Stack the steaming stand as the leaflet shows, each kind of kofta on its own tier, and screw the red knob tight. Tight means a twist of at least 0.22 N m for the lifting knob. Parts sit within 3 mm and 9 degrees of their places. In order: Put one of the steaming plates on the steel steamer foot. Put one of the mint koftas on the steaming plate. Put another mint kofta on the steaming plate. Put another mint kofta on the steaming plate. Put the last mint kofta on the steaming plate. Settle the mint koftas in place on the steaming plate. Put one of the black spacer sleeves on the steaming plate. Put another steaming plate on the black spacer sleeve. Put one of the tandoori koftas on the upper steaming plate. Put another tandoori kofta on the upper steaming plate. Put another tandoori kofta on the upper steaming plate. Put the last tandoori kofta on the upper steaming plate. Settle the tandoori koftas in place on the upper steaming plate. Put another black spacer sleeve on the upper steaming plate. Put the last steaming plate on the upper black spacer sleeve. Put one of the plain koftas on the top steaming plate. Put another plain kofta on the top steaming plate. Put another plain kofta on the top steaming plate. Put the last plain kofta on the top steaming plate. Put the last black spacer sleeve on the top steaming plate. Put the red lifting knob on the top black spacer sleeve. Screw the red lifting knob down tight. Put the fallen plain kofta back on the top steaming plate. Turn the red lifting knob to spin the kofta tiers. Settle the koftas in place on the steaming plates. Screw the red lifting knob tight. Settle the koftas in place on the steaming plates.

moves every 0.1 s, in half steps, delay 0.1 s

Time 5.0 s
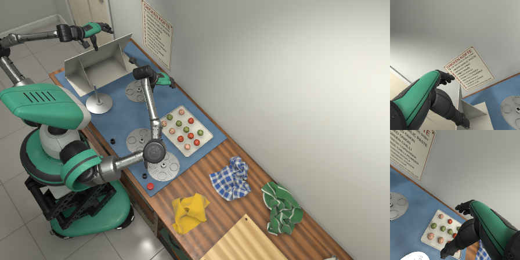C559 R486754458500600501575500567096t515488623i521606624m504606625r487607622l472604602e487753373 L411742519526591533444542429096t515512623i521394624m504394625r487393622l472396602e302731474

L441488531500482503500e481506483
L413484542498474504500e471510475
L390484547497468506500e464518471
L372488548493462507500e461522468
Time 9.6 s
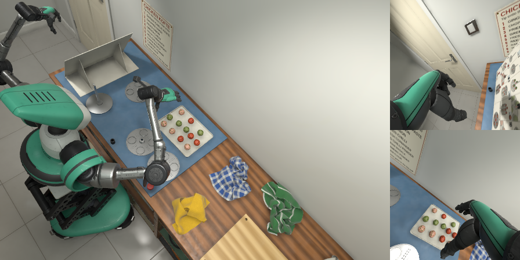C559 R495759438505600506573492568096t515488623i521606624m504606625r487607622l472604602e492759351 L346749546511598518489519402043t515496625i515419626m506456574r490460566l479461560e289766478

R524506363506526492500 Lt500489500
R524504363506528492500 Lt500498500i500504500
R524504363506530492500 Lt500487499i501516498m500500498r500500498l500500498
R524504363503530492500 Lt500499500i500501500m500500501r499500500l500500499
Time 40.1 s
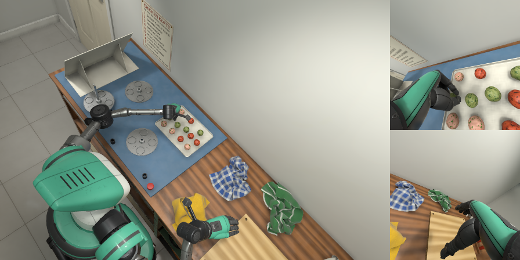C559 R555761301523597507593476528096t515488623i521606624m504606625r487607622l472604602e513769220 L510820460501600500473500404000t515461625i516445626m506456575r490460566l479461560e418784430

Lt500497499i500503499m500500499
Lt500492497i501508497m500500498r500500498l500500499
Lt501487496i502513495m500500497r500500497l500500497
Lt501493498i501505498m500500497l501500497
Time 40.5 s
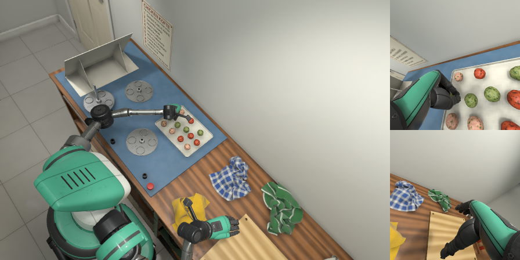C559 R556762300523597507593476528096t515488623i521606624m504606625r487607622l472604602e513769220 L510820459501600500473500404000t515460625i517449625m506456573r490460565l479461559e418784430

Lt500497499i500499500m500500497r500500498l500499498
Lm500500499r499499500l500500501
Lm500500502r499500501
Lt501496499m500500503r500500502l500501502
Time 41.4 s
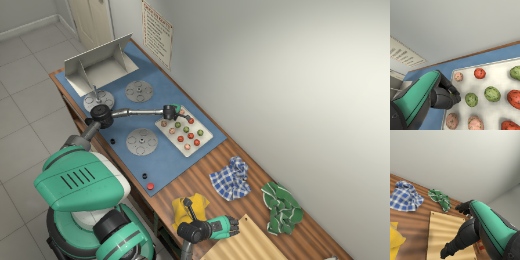C559 R555761300523597507593476528096t515488623i521606624m504606625r487607622l472604602e513769220 L510820459501600500473500404000t515459625i517448626m506456573r490460565l478461559e418784430

L504494490500492500500m500500497
L510490482500484500500t502488496i502512496m500500497r500500497
L515490475500476500500t502490496i502511496m500500497r500500497l500500498
L516492471499474501500t502491497i502509497
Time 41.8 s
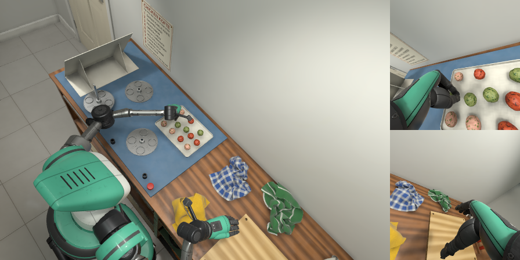C559 R555761301523597507593476528096t515488623i521606624m504606625r487607622l472604602e513769220 L511819458501600500478500402000t514458625i517448626m506456571r490460562l479460556e420784430

L513496473499478501500t501502499i499498500m500500501r499500500l501500500
L509498480500484500500t501518501i498480502m500500504r500500503l500500503
L504498490t501524500i498470500m500500505r500500504l500501504
L502498496500496500500t500524499m500500504r500499503l500501504
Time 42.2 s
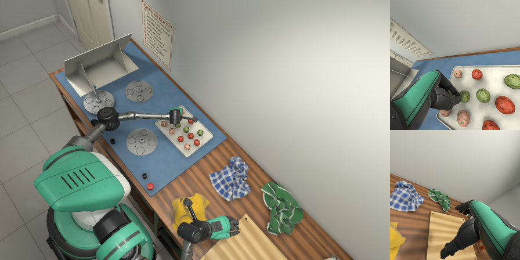C559 R556762300523597507593476528096t515488623i521606624m504606625r487607622l472604602e513769220 L514818453501600500493500400000t515463625i516446626m506457570r490460562l479460556e427783427

Lt500514499r500500502l500500502
Lr500500502
hold
hold
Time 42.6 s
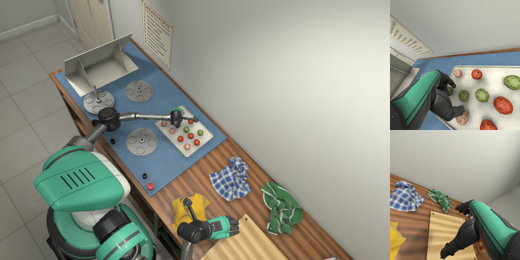C559 R555761300523597507593476528096t515488623i521606624m504606625r487607622l472604602e513769220 L514818452501600500495500400033t515486624i515420625m506457574r490460566l478461559e427783427

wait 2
L503506509500502500500
L507514516
L505530514
L504540504t500495500i500503500
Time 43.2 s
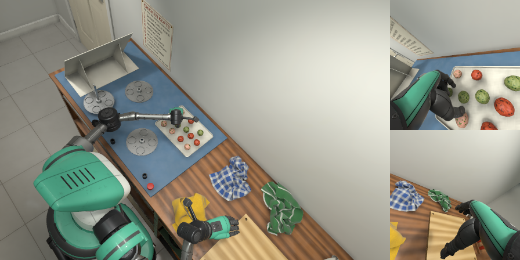C559 R555761300523597507593476528096t515488623i521606624m504606625r487607622l472604602e513769220 L514820454500600500494500400034t515487625i515420625m506457574r490460566l478461559e428784426

L500542500t500493500i500505500
L500534500
L497520500t500495500i500505500
L499510499t500496500i500505500
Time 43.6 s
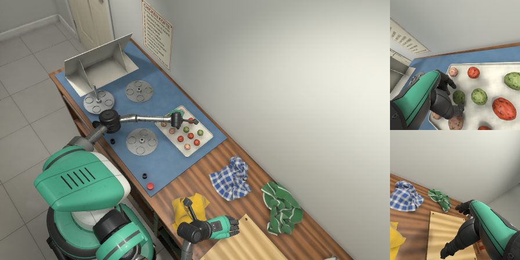C559 R555761300523597507593476528096t515488623i521606624m504606625r487607622l472604602e513769220 L515827454500600500494500400026t515481625i515424625m506457574r490460566l478461559e428787426

Lt500496500
Lt500496500i500504500
Lt500495500i500505500
Lt500495500
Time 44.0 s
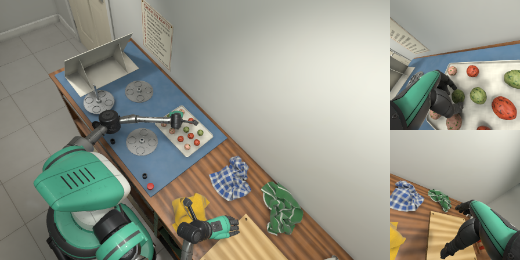C559 R555761300523597507593476528096t515488623i521606624m504606625r487607622l472604602e513769220 L515829454500600500494500400019t515477625i515429625m506457574r490460566l478461559e427788426

Lt500497499i500502499
Lt501493498i501506498m500500498r500500498l501500499
Lt501489497i501511497m500500497r500500497l501500497
Lm500500497
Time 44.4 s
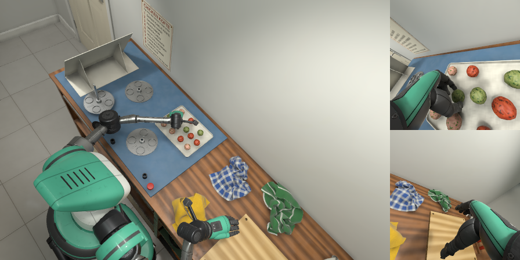C559 R555761300523597507593476528096t515488623i521606624m504606625r487607622l472604602e513769220 L515829454500600500494500400017t515475624i515430625m506457574r490460566l479461559e427788426

Lm500500497r500500497
Lt500495499i501505499m500500499r500500499
Lt500501500i500499500m500500502r500500501l500500501
Lm500500502r500500502
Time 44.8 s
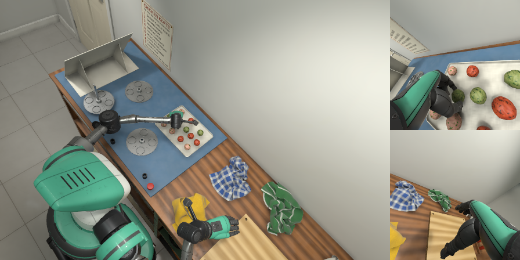C559 R555761300523597507593476528096t515488623i521606624m504606625r487607622l472604602e513769220 L515829454500600500494500400017t515475624i515430625m507457570r490460563l479461556e427788426

Lt500502500i500498500
Lt500502500i500498500l500500501
Lt500503500i500497500
Lt500504500m500500501
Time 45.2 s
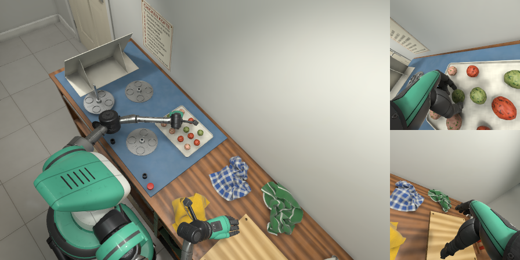C559 R555761300523597507593476528096t515488623i521606624m504606625r487607622l472604602e513769220 L515829454500600500494500400021t515478624i515427625m507457572r490460564l479461558e427788426

Lt500504500r500500501l500500501
Li500499500m500500501
Lm500500501
L500502500r500500501
L500506500
L500508500l500500501
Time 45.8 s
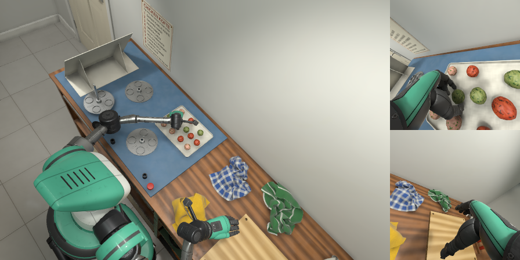C559 R555761300523597507593476528096t515488623i521606624m504606625r487607622l472604602e513769220 L515829454500600500494500400025t515481624i515425625m506457574r490460566l478461559e427788426

L500506500
hold
hold
L500500500t500495500i500504500
hold
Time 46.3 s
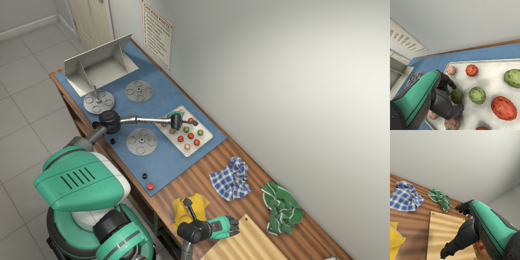C559 R555761300523597507593476528096t515488623i521606624m504606625r487607622l472604602e513769220 L515830454500600500494500400026t515482624i515425625m506457574r490460566l478461560e427788426

Lt500495500
Lt500496500i500504500
Lt500498500i500502500
Lt500495499i500505499m500500497r500500497l501500498
hold
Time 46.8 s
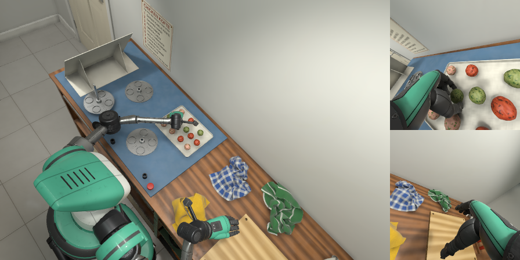C559 R555761300523597507593476528096t515488623i521606624m504606625r487607622l472604602e513769220 L515830454500600500494500400020t515477625i515428625m507457574r490460566l478461560e427788426

Lt501493499i501507499m500500497r500500497l501500497
Lm500500497r500500497l501500497
Lm500500497r500500497
Lm500500497r500500497l500500498
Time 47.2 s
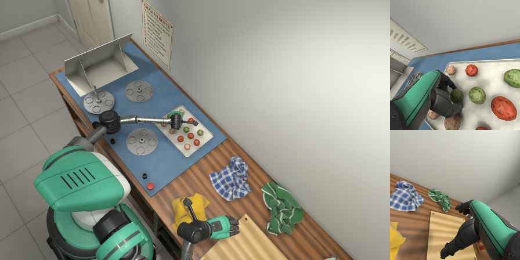C559 R555761300523597507593476528096t515488623i521606624m504606625r487607622l472604602e513769220 L515830454500600500494500400019t515476624i515429625m507457570r490460563l479461557e427788426

Lt500493499i500507499m500500497r500500497l500500498
Lm500500497l500500498
L499496501t501492498i501508498m500500497r500499498l500499498
L493480504500502500500m500499498e493484507
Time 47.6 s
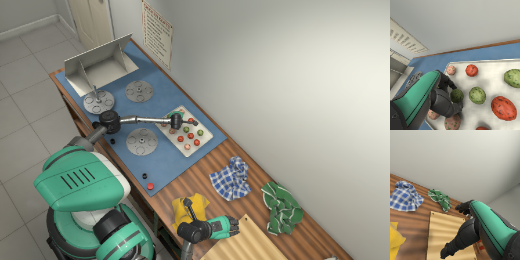C559 R555761300523597507593476528096t515488623i521606624m504606625r487607622l472604602e513769220 L515830454500600500494500400018t515476625i515429625m507457566r491460559l479461554e427788426

L481458510500504500500m500499498r499499499l500499499
L450442526500510500500t501491498i501508498r499499499l500499499
L418442542500518500500m500499499
L391452557500524500500t501490498i501509498r500499499l500499499
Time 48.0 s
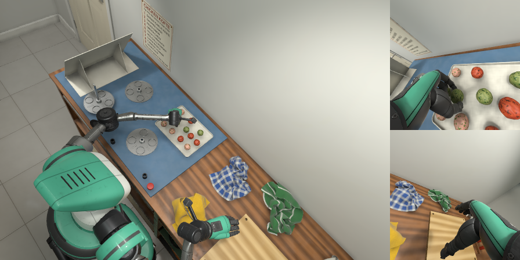C559 R556762300523597507593476528096t515488623i521606624m504606625r487607622l472604602e513769220 L511823457500600500491500400019t515476624i516430625m507456564r490459558l479459552e423785428

L378464564500528500500t501489498i501511498r500499499l500499499
L371474565500528503500e358484517
L370480564499530501500r500499499e358480503
L371482560500530500500r500499499e363476490
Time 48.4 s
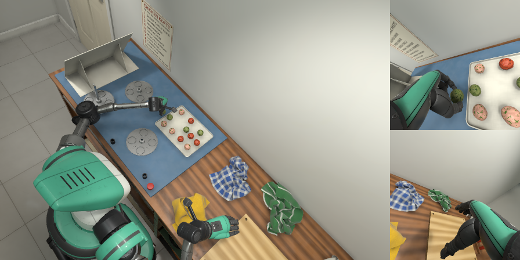C559 R555761301523597507593476528096t515488623i521606624m504606625r487607622l472604602e513769220 L488816469500600500473500404019t515476624i515430625m507455563r490458557l478458551e397783434

L369482557500530500500
L369486557500530500500
L370484561500532500500
L375490570500530500500
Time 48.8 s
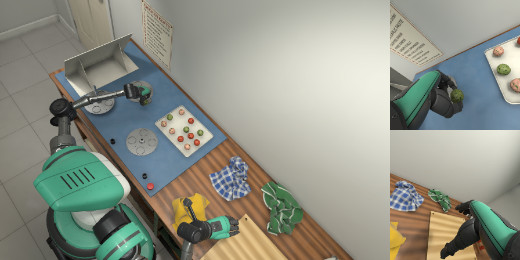C559 R555761300523597507593476528096t515488623i521606624m504606625r487607622l472604602e513769220 L461812481500600500453500411019t515476624i515430625m507455563r490457556l478458551e370778430

L378492575500528500500
L378500575500526500500
L374504571500526500500
L369512557500526500500
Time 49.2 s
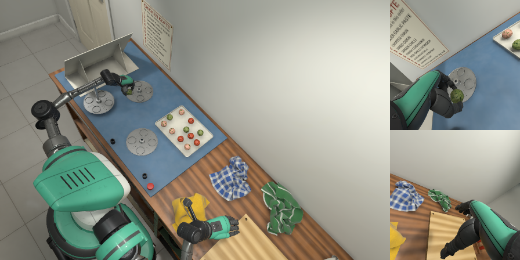C559 R555761300523597507593476528096t515488623i521606624m504606625r487607622l472604602e513769220 L436811495500600500437500423019t515476624i515430625m507455563r490457556l478458551e356774423

L366518537500526500500
L370522511501524499500
L384522492501520499500
L414518483501514501500e463486464
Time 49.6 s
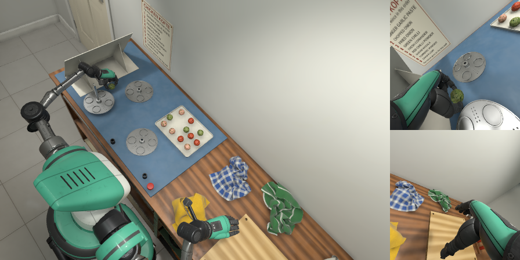C559 R555761301523597507593476528096t515488623i521606624m504606625r487607622l472604602e513769220 L410814503500600500424500435019t515476624i515430625m507455563r490457556l478458551e347770417

L444514482499508501500
L473508490500504500500
hold
L501500499
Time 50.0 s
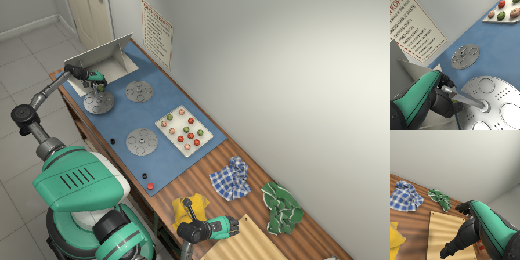C559 R555761300523597507593476528096t515488623i521606624m504606625r487607622l472604602e512769220 L396817500500600500420500440019t515476624i515430625m507455563r490457556l478458551e341767411

hold
hold
hold
L500514497t500491498i501508498
L500528497t500493499i500506499
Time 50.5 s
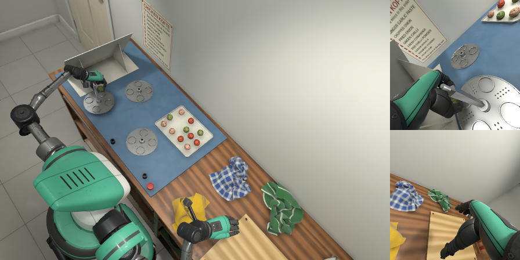C559 R555761300523597507593476528096t515488623i521606624m504606625r487607622l472604602e512769220 L397817500500600500420500440019t515476624i515430625m507455563r490457556l478458551e341767411

L500534497t500495499i500505499m500500501r500500501
L500530500t500496499i500503499l500501501
L499520499t500499500i500501500l500500501
L500508500t501500500i501500500m500500499r500500499l500499500
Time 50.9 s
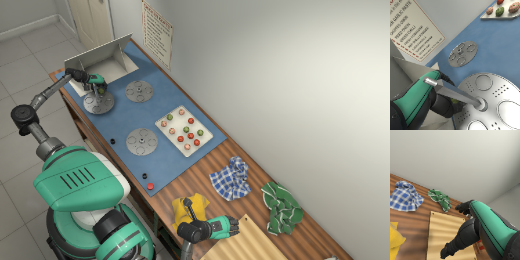C559 R555761300523597507593476528096t515488623i521606624m504606625r487607622l472604602e512769220 L397823499500600500420500440019t515477624i515429625m507455564r490457557l478458551e341768411

Lt500501500i500499500m500500499l500499499
Lt500502500i500499500
Lt500502500i500498500
Lt500505500i500496500m500501503r500501502l501502502
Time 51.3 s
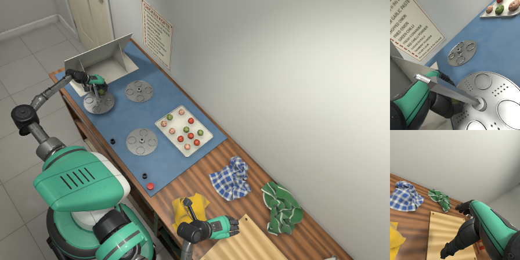C559 R555761300523597507593476528096t515488623i521606624m504606625r487607622l472604602e512769220 L397824499500600500420500440021t515478624i515428625m507455563r490458556l478457551e341768411

Lm500500506r500501503l501503505
Li500497500m500500506r500502507l500502503
Lm500500506r500501506l501501505
Lm500501505
